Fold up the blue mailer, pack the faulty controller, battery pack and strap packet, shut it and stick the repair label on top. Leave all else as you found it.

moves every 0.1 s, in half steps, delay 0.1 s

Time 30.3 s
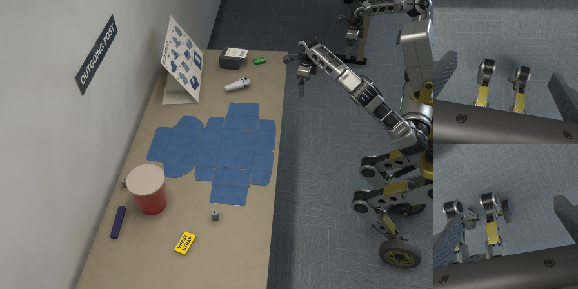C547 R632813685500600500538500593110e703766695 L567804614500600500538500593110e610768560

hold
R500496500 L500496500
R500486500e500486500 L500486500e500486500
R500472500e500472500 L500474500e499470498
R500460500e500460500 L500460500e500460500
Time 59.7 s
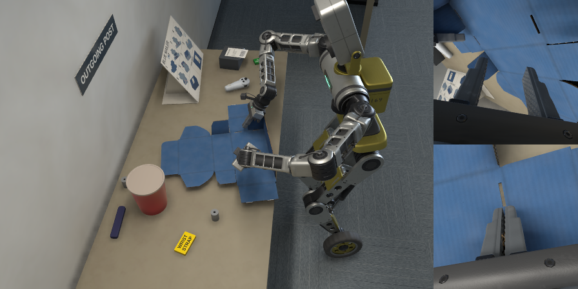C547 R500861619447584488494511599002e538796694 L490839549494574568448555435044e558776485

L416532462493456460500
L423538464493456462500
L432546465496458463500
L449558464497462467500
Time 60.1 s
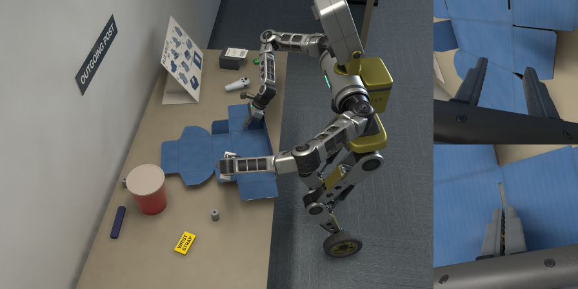C547 R500861619447584487493511599002e538796695 L475847542496577564487563423044e546781497

L466574464500466472500
L484564470499476481500
L494534485499488492500
hold
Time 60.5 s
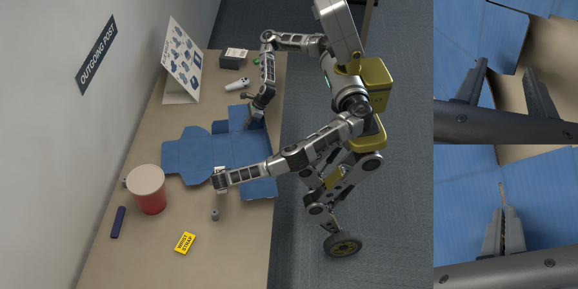C547 R500861619448584487493511599002e538796695 L472858537496578563506563423044e542790504

hold
hold
hold
L497508510
L496514523
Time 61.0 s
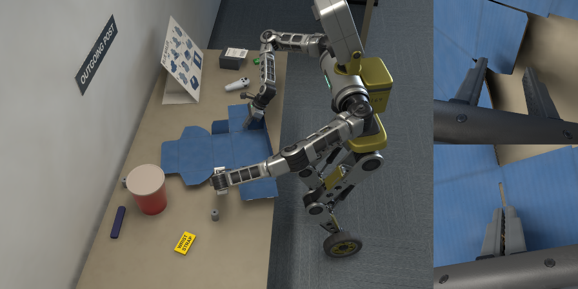C547 R500861619447584487493511599002e538796695 L472858538496578563506563422044e542790504

L497518529
L498516529502500499500
R499504498501502502500 L499508524504500499500
R499504498503502503500 L498500522506500500494
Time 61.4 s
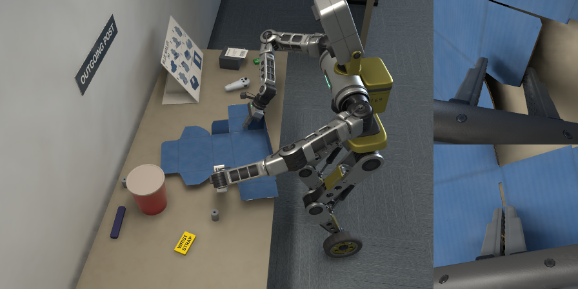C547 R500861619448584488494510599002e538796694 L471861543496577564506564423044e541792507

R499504498506500504500 L498502527507500501500
R499504496509500505500 L500508532509502501492
R499504496512502504500 L499512535512500502500e496512512
R499504498512502504500 L498516533512500502500
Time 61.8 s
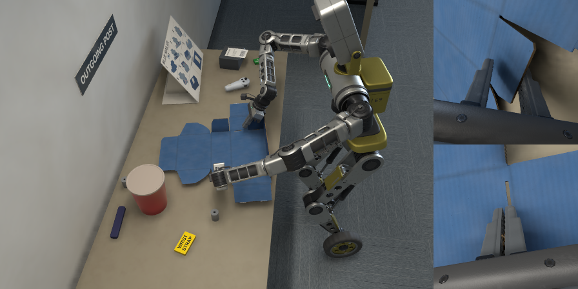C547 R500861618447585495493502600002e536796691 L471863550495572569505569428030e540794509

R499504498 L500512522
hold
hold
L497500499500500500485
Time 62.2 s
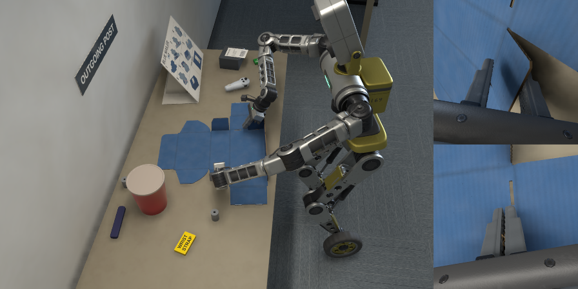C547 R500861618446584496493500600002e535796689 L471864552495571571505571429030e540796510

hold
L500500500
hold
L500500500500500500494
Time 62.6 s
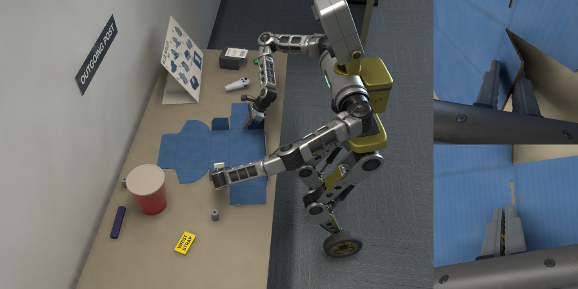C547 R500861618446584496493500600002e535796689 L471863552495570571504571430010e539796510

L499504496
L498510490
hold
L499508492
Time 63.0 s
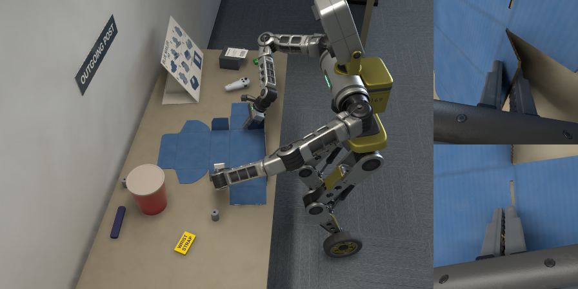C547 R500861618446584496494500600002e535796689 L471864552495570572504572430010e539797511

hold
L500506494497498499495
L500506494497498499495
hold
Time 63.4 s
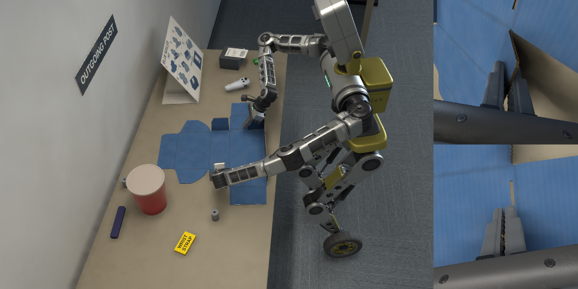C547 R500861618446584497494500600002e534796689 L471863553495568573503573432005e540797511

R500506500500500500500 L499516487492496497500
hold
hold
L499516487492498497490
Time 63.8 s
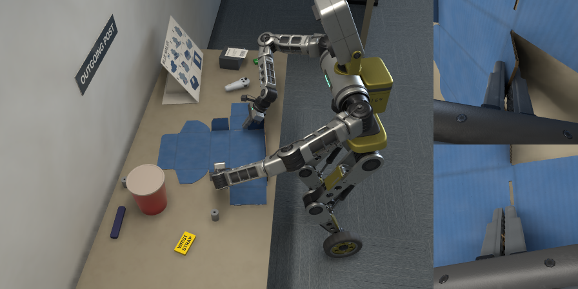C547 R500861618446584497494500600002e534796689 L471863553495568573503573432005e540797510

hold
hold
hold
hold
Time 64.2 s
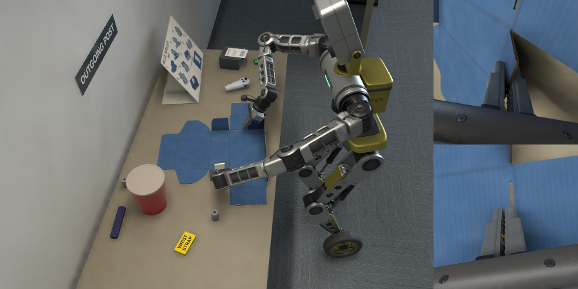C547 R500861618446584497494500600002e534796689 L471862553495567574501574433003e540797510

hold
L498520484490494496500
L500514483497494508500
L504506483503494523500
L503500486507496534500
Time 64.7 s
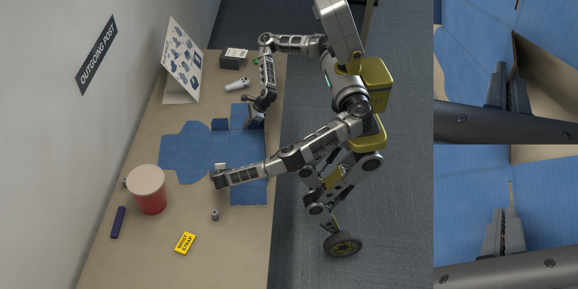C547 R500861618446584497494500600002e534796689 L472862552492565575498576435002e542796505

L502494488511498539500
L503492490514500540500
L503488490514502540500
L503486492514504542500
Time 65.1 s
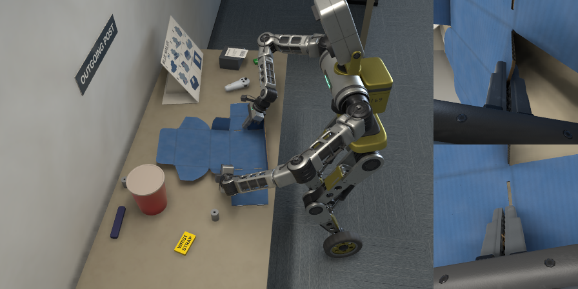C547 R500861618446584497494500600002e534796689 L474861551478553582478579442002e550800495

L504488494514506542500
L506488493514506542500
L509488494512508540500
L511488496510508541500
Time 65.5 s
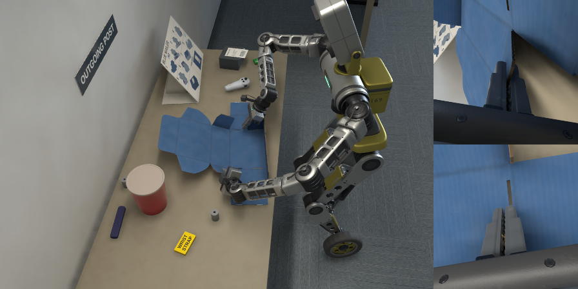C547 R500861618446584497494500600002e534796689 L476858551469535588452574454002e556806492

R503506501500500500540 L514488497506508543500
R503506501500500500540 L516488498502506542500
R503506501502500499540 L517488500497504542500
L520490501495502543500e531512481
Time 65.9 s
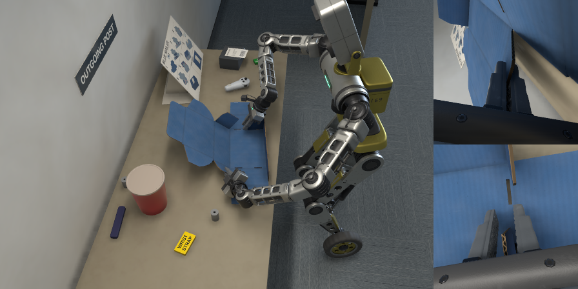C547 R500861618446584496493501600044e535796689 L478855550464524590433561457002e562811488

L522492502495504543500e528510484
L523494504495504543500
L524496506495504543500
L526496505495504541500
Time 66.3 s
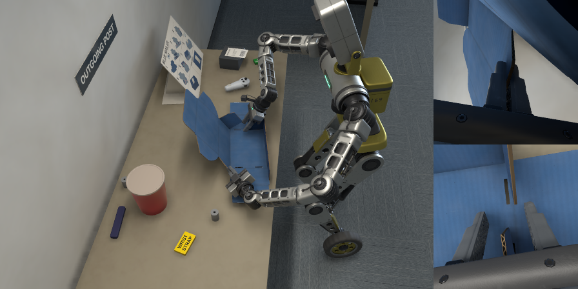C547 R500861618446584496493500600044e535796689 L482853550457514589418537455002e569814485

L526498507495504541500
L526500507495506543500
L525502507495506543500
L520502507492504540500
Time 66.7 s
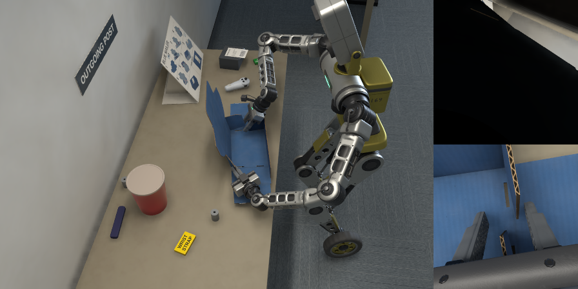C547 R500861618446584496493500600044e535796689 L487853550455504589411510455002e575819485

L514504507490504534500
L507504506491502521500
L504506505493502509500
hold
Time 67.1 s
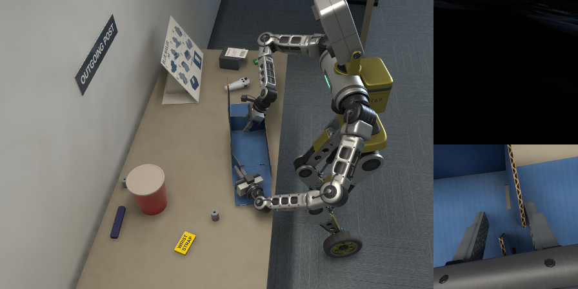C547 R500862618446584496493500600044e535796689 L489853550455498589411492455002e577822486

hold
R500502500500502500460
R500502500500502500460
R500502500500500500460
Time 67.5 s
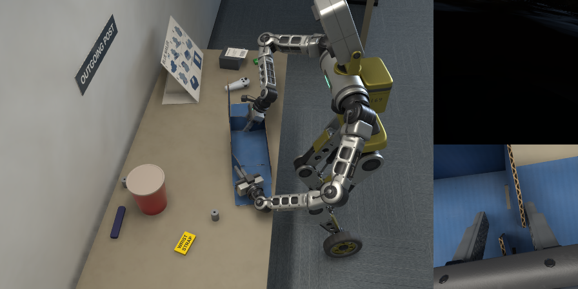C547 R500862618446584497494500600026e535796689 L489853550455498589411491455002e577822486

R502502499500500500488
L500502506494504500516
R500502496 L499500507498504490500
L497496503503502481500
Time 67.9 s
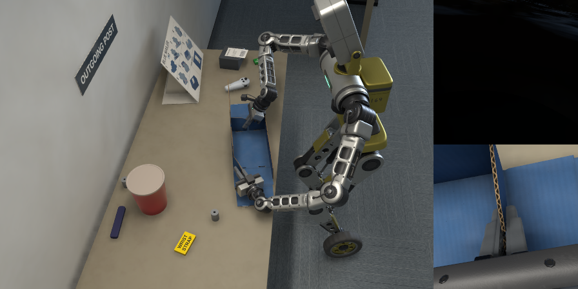C547 R500862618446584496494501600002e535796690 L489853551456498590411491456018e576822486

L498498501503500486500
hold
L499502498
hold
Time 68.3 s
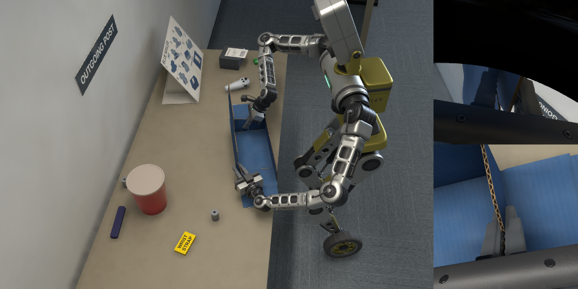C547 R500862618446584497494500600002e535796689 L489853551456500590410500456018e576821485

hold
hold
L512470470
L523442444497502499494e527448455
L511448446488508498500
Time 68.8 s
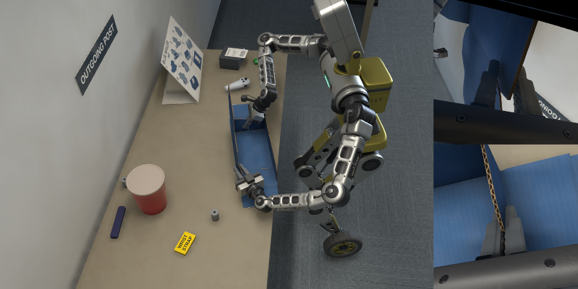C547 R500862618446584497494500600002e535796689 L491847545456501590410499456012e579816481

L490474470479516496500
L476492482471520492500
L473498485467522492488
L476510488467522494500
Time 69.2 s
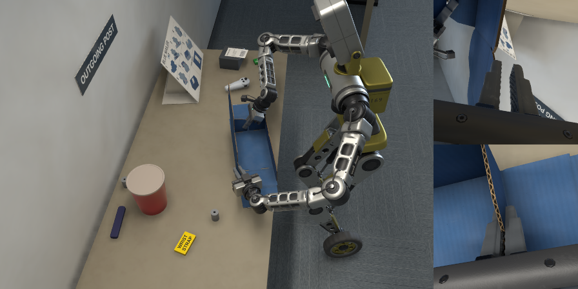C547 R500862618446584497494500600002e534796689 L487843539471523593404496471000e572807480

L480526493467522494500
L487550501467522494500
L496564506467518494500
L519554510469508497500
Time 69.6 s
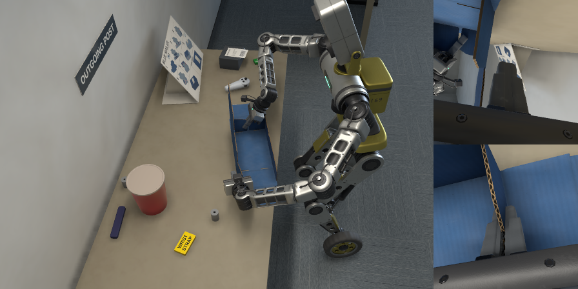C547 R500862618446584497494500600002e534796689 L485852539485543589401496485000e562805486

L539530512470496506500
L550512512470486512500
L552504516468480513500
L548502524470478512500
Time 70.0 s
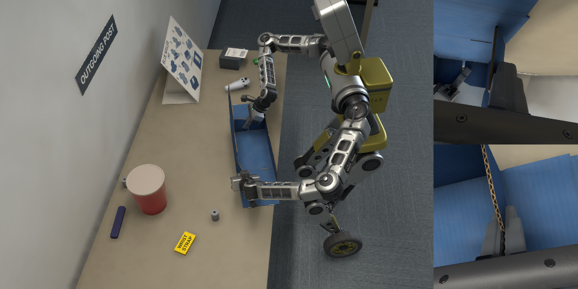C547 R500862618446584496493500600002e535796689 L494857542475561575403486479000e572799478

L542500531472478511500e525448477
L530500533477480507500e501448491
L521498530481484506500e486454501
R499502503501502502500 L518500529484486504500
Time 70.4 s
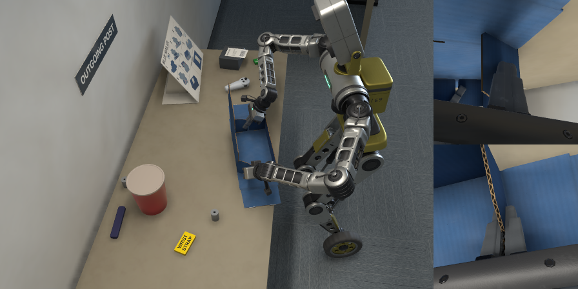C547 R500862618446584496493500600002e535796689 L501857548461571558408475469000e574788475

L516502530484484504500
L511502534484484504500
L504502537483482505500e476530516
L497502540481478506500e470542521
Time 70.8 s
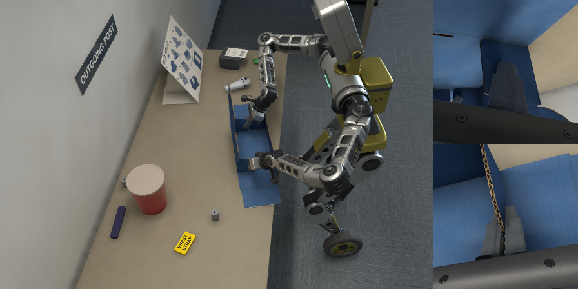C547 R500862618446584496493500600002e535796689 L504857557452577542414467461000e569788477

L491500547479474506500
L477496555481474507500
R497502499 L459496559487480505500
L449498550493490503500
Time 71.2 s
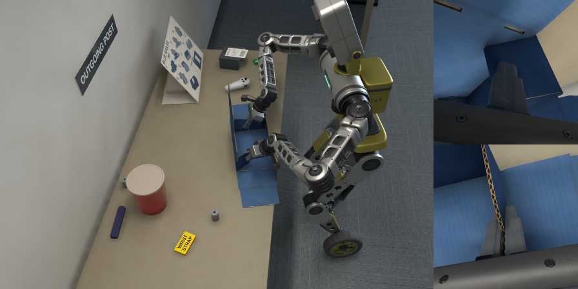C547 R500862618446584497494500600002e535796689 L499856566443578526422459453000e556796488

L449498533
L462498517
L480500508
L500498485497506499500
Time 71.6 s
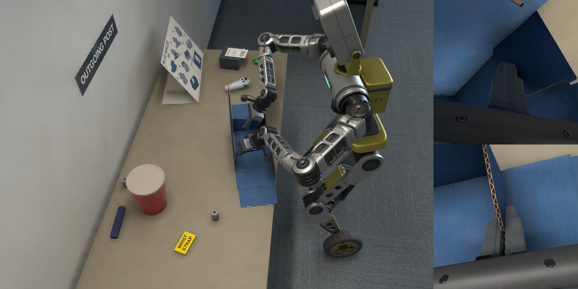C547 R500862618446584498495500600002e534796689 L491856571443579524422458453000e551796494

L515494451489520494500e525464464
L522494426484530491500e538450450
L523494428483534490500
L524496437482534488500
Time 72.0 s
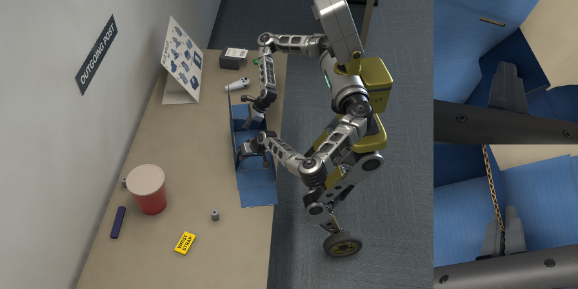C547 R500862618446584497494500600002e534796689 L495855559452584526413459472000e557788486

L522496446482534488500
L520496449482534488500
L521496451482534488500
L526498453482534488500
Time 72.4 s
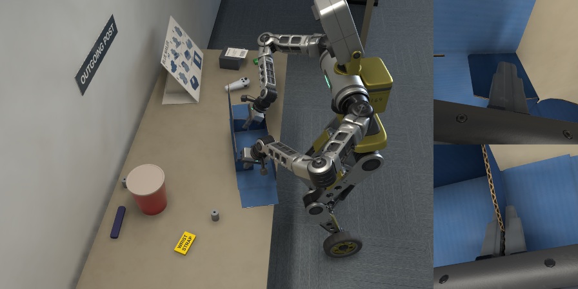C547 R500862618446584497494500600002e534796689 L501854547468592524406466503000e562783481

L534500456482534488500
L542502460483534490500
L555508465483534490500
L565510470480534488500
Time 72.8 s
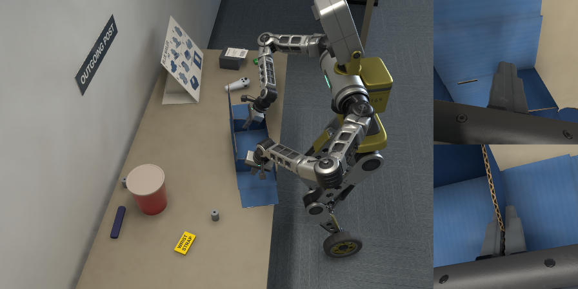C547 R500862618446584497494500600002e534796689 L509855540479596520407474527000e567781478

L568510471480534488500
L569512474483534490500
L568512477483532490500e520492490
L572514491482532488500
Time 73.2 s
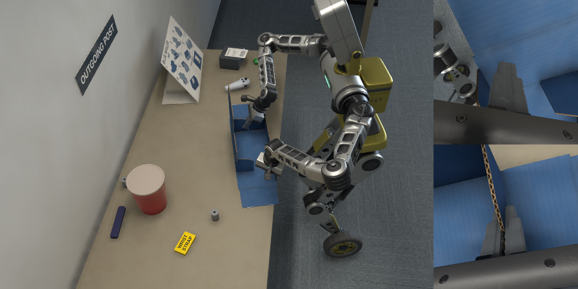C547 R500862618446584497494500600002e535796689 L524857534491599511415487552000e572780475

L574518507482534488500
L559524530485528489500
L528526554489520494500
L485520555494518496500
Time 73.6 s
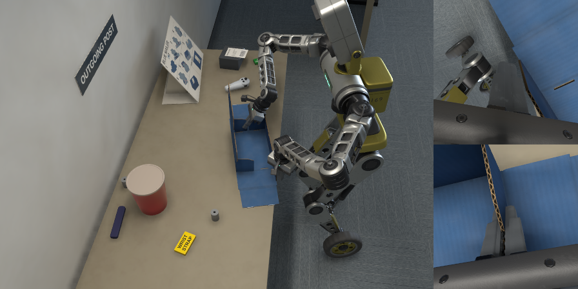C547 R500862618446584497494500600002e535796689 L536861540499600501427499569000e566781479

L444510533499524498500
L421502523500532500500e452492541
L419500530500536500500e446492549
L430500547500538500500
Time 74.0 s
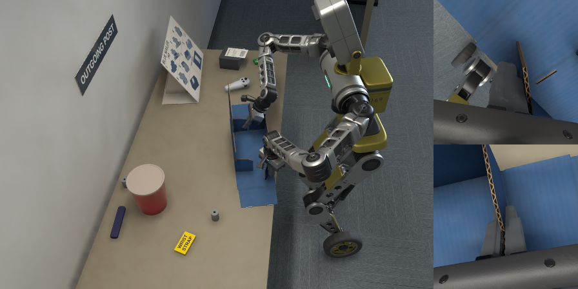C547 R500862618446584498495500600002e534796689 L522863547500600500444500583000e554781488

L448500557500538500500
L468500566501540502500
L488498574501540502500
L509500572500536500500
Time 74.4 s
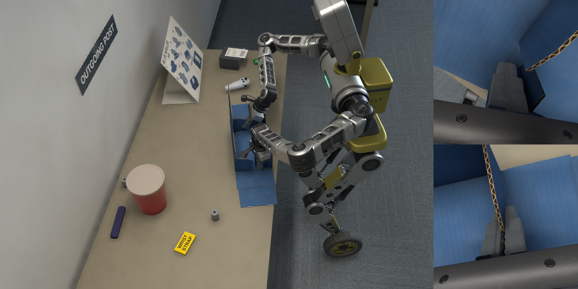C547 R500862618446584497494500600002e534796689 L514863560500600500470500595000e544781500

L523500562500532500500
L534500549500526500500
L543500537500522500500
L536500525500514500500
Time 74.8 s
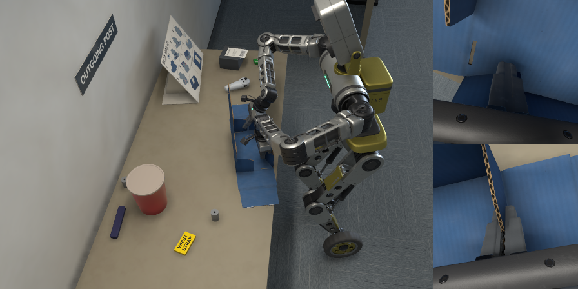C547 R500862618446584497494500600002e535796689 L522863572500600500492500600000e540782507

L517502510500506500500
hold
L502500499
hold
hold
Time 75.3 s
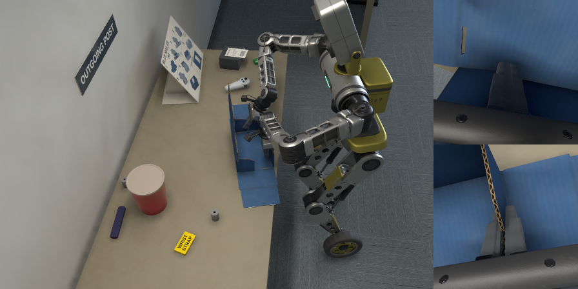C547 R500862618446584496493500600002e535796689 L523863573500600500493500600000e540782507

hold
L493492483501500504500
L483480453505500513500e531478447
L476472428510498520500e552474421
L474474420511498523500
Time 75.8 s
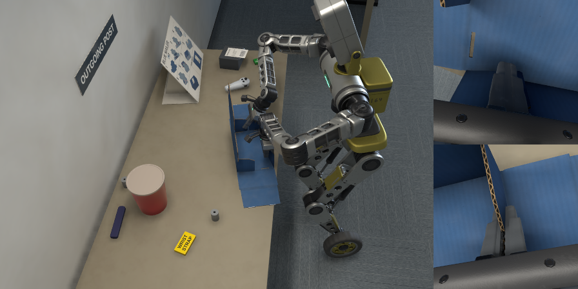C547 R500862618446584496493500600002e535796689 L521860566494600502493497600000e546779498

L477480416510498526500
L479484416510498526500
R487502499498502501500 L484490416510498526500
R465502499494502500500 L487492415510498524500
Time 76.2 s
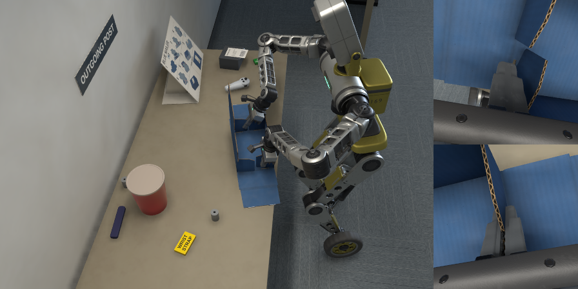C547 R500862618446584496493500600002e535797689 L516856549475596510492487599000e564779480

R450502498490500502500 L498496419507498523500e598510444
R446502500489500500500 L510504429503496523500e589510458
R445502498489500500500 L516518444499496520500
R445502498489500500500 L510530455498496518500
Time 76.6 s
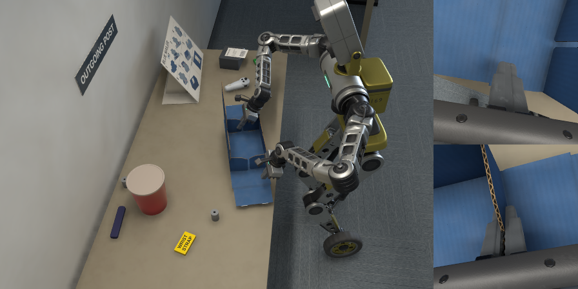C547 R489861618447584491494507600002e535796690 L518856531457589513493482598000e583782471

R445502498489500500500 L498540468498496516500
R445502498489500500500 L488552481498498512500
R456502498490500502500 L484548491500500506500
R478502498494500500500
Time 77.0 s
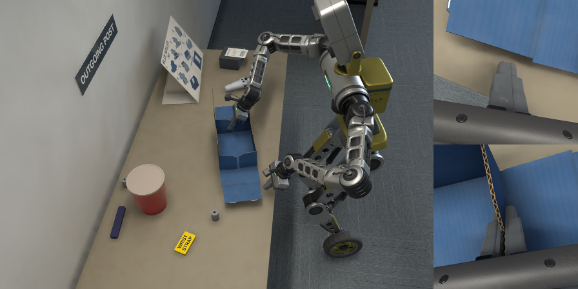C547 R479861617447584486494513599002e534796689 L516866526449585512493482598000e585786470

L497504499
R497502499
hold
L488500498
